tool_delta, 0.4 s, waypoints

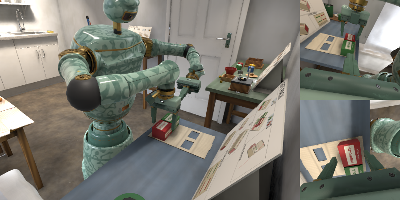R 61 397 605, 0 100 0, -86 0 51, 76. L 153 357 766, -49 38 -79, -85 0 53, 0. Base. Camera 456, 1 44 90, 100 -2 0

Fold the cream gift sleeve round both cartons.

R491471478500500455500 L505501525500500500500 B500500500
